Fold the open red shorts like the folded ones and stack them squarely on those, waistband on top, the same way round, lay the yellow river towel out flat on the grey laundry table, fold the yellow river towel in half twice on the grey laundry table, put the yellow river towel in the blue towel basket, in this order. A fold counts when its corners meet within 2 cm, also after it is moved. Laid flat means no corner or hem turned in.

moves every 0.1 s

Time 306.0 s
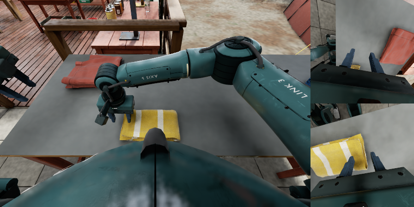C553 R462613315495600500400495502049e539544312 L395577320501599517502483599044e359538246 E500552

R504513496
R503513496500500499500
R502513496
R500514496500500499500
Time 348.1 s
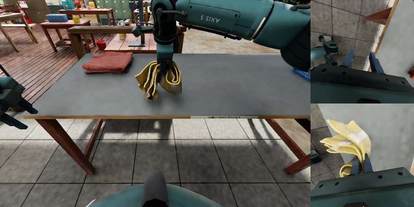C542 R503560365501594535501465594010e566518306 L395580319501598517502482598044e359541245 E500542

hold
R500500500
hold
hold
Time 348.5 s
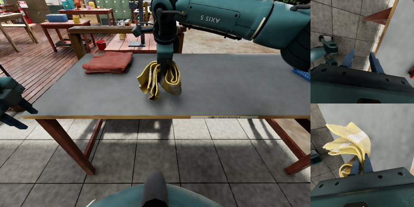C542 R503560365501594535501465594010e566518306 L395580319501598517502482598044e359541245 E500542

R500500500499500500500
hold
hold
hold
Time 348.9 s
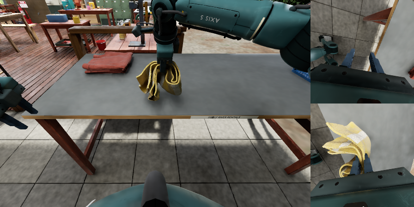C542 R503560365501594535501465594010e566519306 L395580319501598517502482598044e359541245 E500542

hold
hold
hold
hold
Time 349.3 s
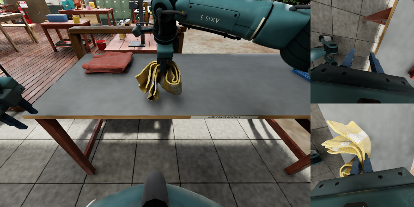C542 R503560365501594535501465594010e566519306 L395580319501598517502482598044e359541245 E500542

hold
hold
hold
hold
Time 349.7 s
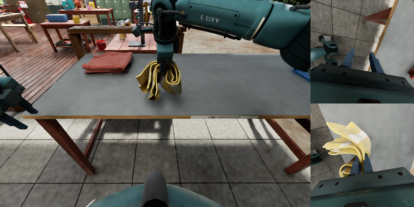C542 R503560365501594535501465594010e566519306 L395580319501598517502482598044e359541245 E500542

hold
hold
hold
hold
